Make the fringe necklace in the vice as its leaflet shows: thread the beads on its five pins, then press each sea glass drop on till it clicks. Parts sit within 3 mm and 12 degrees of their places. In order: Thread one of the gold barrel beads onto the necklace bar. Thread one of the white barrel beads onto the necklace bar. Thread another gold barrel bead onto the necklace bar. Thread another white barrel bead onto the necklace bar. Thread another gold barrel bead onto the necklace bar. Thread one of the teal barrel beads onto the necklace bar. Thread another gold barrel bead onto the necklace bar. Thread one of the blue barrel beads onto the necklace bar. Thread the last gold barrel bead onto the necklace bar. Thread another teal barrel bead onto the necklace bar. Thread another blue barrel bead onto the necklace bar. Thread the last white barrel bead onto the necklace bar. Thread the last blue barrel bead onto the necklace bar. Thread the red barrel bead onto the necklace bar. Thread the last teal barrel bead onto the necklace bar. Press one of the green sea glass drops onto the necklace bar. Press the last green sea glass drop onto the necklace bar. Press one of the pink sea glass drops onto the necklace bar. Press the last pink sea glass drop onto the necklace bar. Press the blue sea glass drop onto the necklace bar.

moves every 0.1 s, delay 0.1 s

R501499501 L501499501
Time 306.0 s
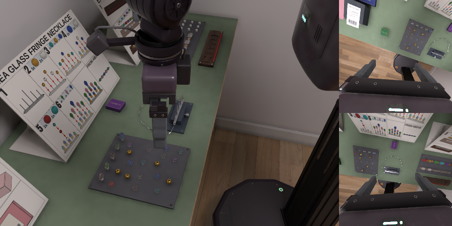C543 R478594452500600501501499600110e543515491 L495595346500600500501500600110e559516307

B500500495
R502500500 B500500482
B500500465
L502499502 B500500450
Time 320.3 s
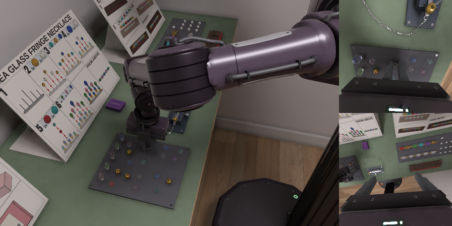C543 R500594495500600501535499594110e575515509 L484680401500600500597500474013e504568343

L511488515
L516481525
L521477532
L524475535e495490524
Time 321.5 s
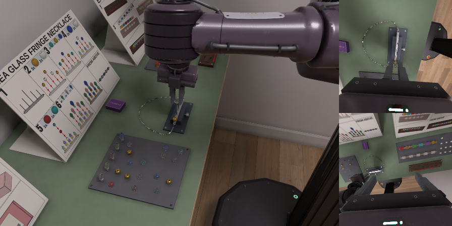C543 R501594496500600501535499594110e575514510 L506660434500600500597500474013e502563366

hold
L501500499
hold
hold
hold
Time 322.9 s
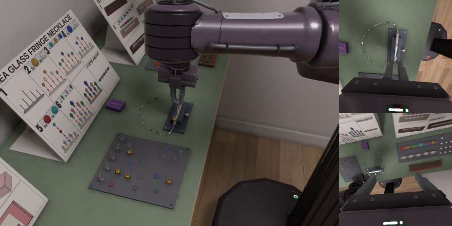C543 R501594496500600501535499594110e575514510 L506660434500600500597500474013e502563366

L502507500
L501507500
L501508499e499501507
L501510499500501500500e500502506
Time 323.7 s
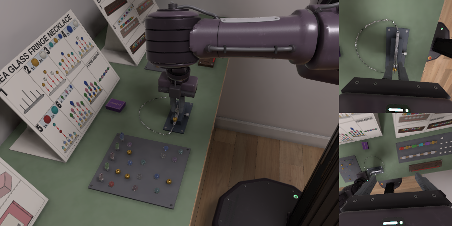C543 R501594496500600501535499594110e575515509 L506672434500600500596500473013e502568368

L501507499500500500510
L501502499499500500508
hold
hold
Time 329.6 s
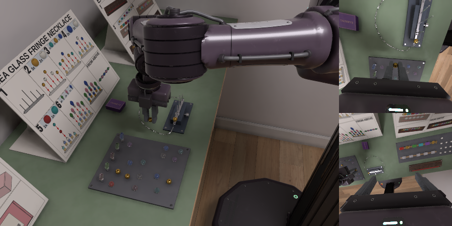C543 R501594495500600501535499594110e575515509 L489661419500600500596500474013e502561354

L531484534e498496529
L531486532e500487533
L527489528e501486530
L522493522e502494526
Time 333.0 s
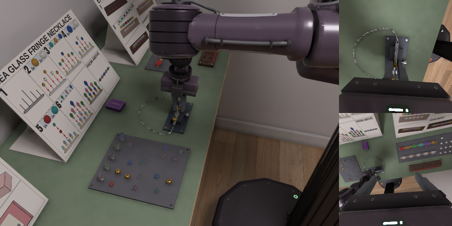C543 R501594496500600501535499594110e575515509 L507674440500600500596501474021e503568376

L500499499
L501499500500500500500
L501499500
hold
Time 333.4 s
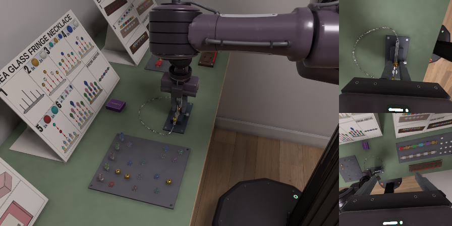C543 R501594496500600501535499594110e575515509 L507674440500600500597500474021e503568376

hold
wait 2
L501493499
L500486497
L497481486e497486487
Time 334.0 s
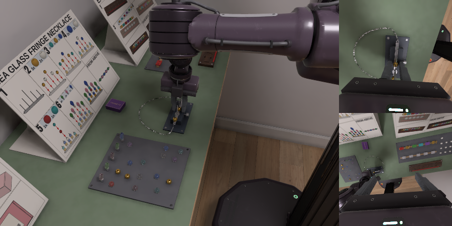C543 R501594496500600501535499594110e575515509 L507672440500600500597500474021e502566375

L494479473e496483473
L491484461e498486463
L489493454e500491457
L488501451e503496458
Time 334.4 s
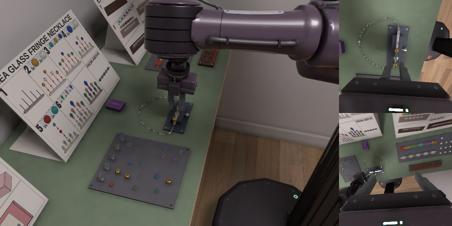C543 R501594496500600500535500594110e575515510 L504665427500600500597500474021e502560359

L488504452e506498459
Re496501498 L488508453e507500462
L489511456
L491514463
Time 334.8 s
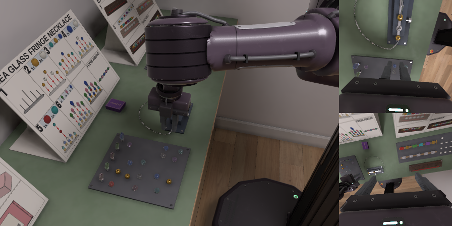C543 R500593495500600501535499594110e575514509 L498667406500600500597500474021e505560341

L494516472
L496512484
L499509493
L501505498
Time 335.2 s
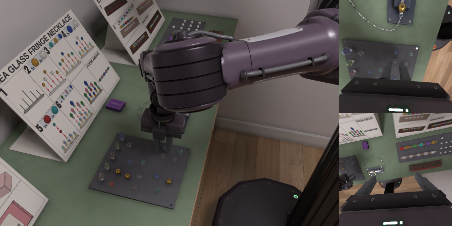C543 R500594495500600501535499594110e575515510 L495674395500600500597500474021e507562335

hold
hold
hold
hold
L500499501
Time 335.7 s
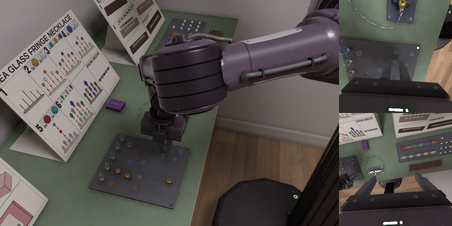C543 R501594495500600501535499594110e575515510 L495675395500600500597500474021e507563335

hold
L501499501
hold
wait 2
L502507500
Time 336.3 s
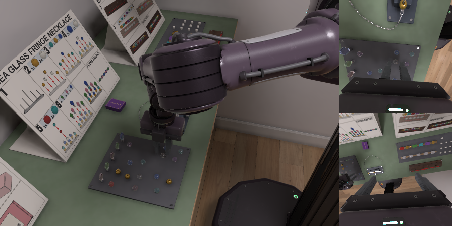C543 R501594495500600501535499594110e575515510 L495675395500600500597500474021e507563336

L502514499
L502513499
L501508500
hold
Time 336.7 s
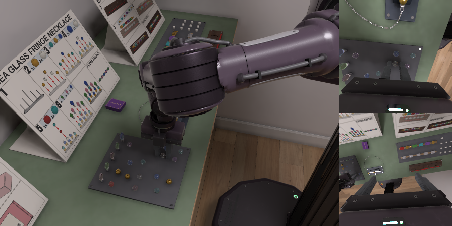C543 R500594495500600501535499594110e575515509 L495680395500600500597500474021e506566337

hold
L501499500500500500479
hold
hold
hold
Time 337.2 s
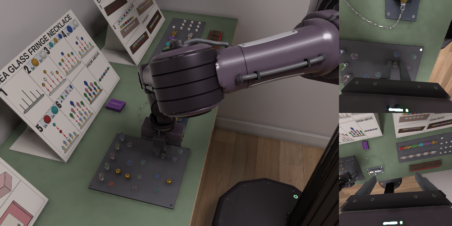C543 R501594495500600501535499594110e575515510 L495680395500600500597500474021e506566337

hold
hold
L502498501
L502493502
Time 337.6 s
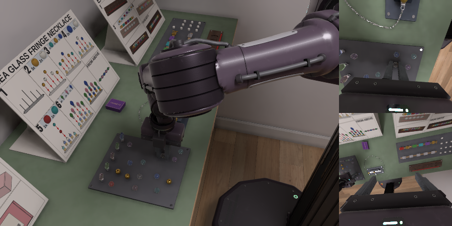C543 R500594495500600501535499594110e575515510 L495680395500600500597500474013e506566337

L502487505
L505479513
L507472523
L509470533
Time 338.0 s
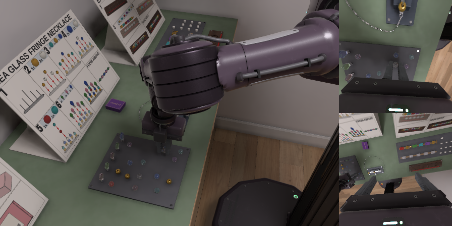C543 R500594495500600501535499594110e575515509 L496673400500600500597500474013e505562339

L511471538
L513474540
L513477541
L513480543e495493540
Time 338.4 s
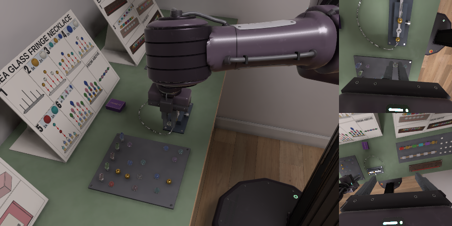C543 R501594496500600501535499594110e575515509 L501661416500600500597500474013e502559352

L513483544e497493542
L513488544e499497542
L512493543e502501543
L511502536
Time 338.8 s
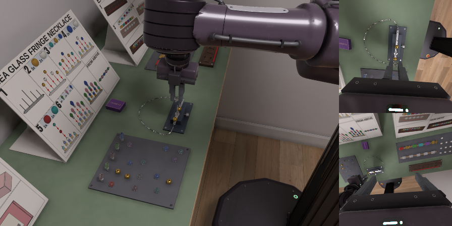C543 R501594496500600501535499594110e575514510 L506655436500600500597500474013e502557371

L509510526
L504511514
L501509504
L501506499
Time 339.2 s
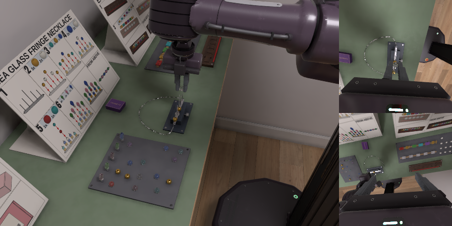C543 R501594496500600500535500594110e575514510 L509659446500600499597500474013e503561379

hold
L501500499
hold
hold
hold
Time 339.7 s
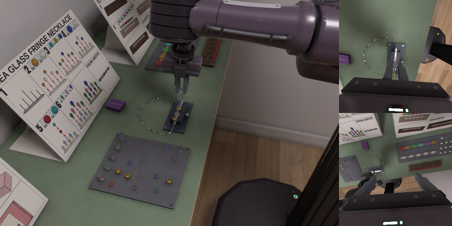C543 R501594496500600501535499594110e575514510 L509660446500600500597500474013e503561379

hold
hold
hold
L501500498
L501500497
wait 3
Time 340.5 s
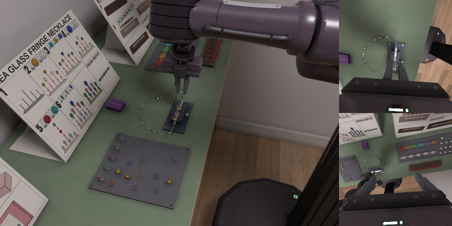C543 R501594496500600501535499594110e575514510 L509660446500600500597500474013e503561378

L500503500
L499507500500501500500
L500508499
L501507499
L501508499
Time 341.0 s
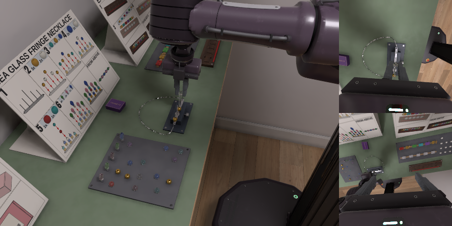C543 R501594496500600500535499594110e575514510 L509663446500600500596500473013e503563379

L501511499
L501518499
L501522499
L500518499
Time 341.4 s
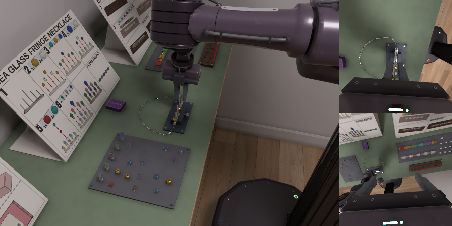C543 R501594496500600501535499594110e575514510 L509670446500600500596500473013e504568381

L501510499501500500510
L501503499501500500508
hold
hold
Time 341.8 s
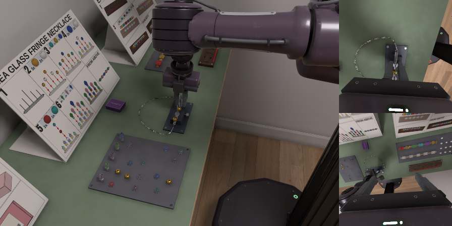C543 R501594496500600501535499594110e575514510 L509674446500600500596500473013e504569381

hold
hold
hold
hold
L501492499
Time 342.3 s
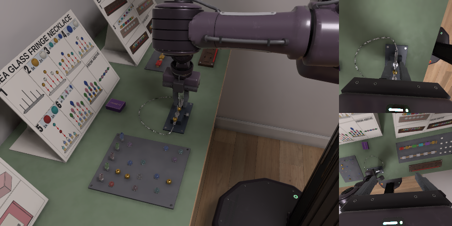C543 R501594496500600500535499594110e575514510 L509674446500600500596500473021e504569381

L501483499
L501469499e498481497
L500458495e498473492
L498457482
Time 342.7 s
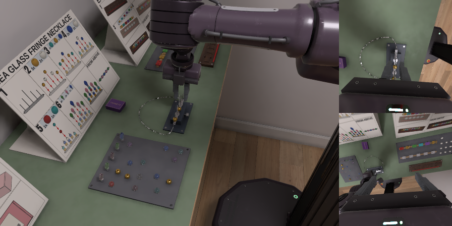C543 R501594496500600500535499594110e575515510 L509661445500600501596500473021e503561378

L497465468e498474470
L496481456e499477461
L494494448e501487455
L494504446e503497454
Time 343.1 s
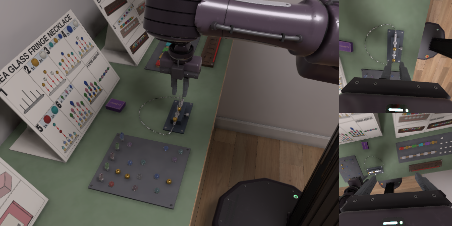C543 R501594496500600500535500594110e575514510 L506652427500600501596500473021e502552360

L494511447e505505453
L495514448e508511455
L495517449
L495519450
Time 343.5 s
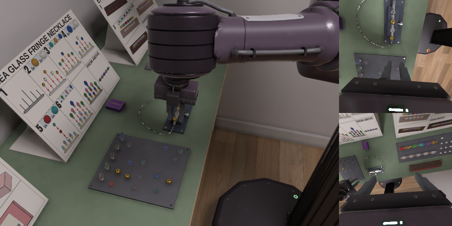C543 R501594495500600500535499594110e575514510 L503658405500600501596500473021e506555338

L495520451
L495521452
L495522454e520517465
L496521460e519517470
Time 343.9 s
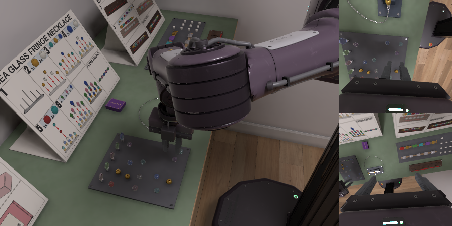C543 R501594495500600501535499594110e575514510 L500668383500600501596500473021e515561321

L497519468e515512479
L498514479
L499509489
L501503496
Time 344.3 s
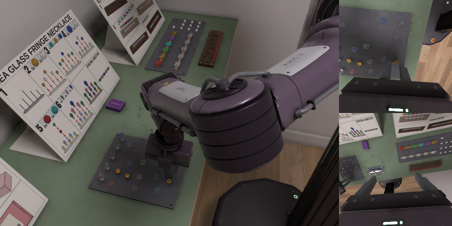C543 R500594495500600501535499594110e575515509 L499675373500600501596500473021e520564314

hold
L501499500
hold
L501501501
L501507501499499501500
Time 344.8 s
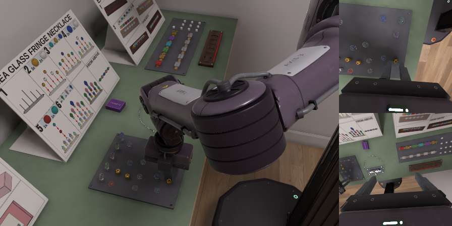C543 R500594495500600501535499594110e575515509 L499675373500600501596500473021e520565314

L502513501
L502512501
L501508501
hold
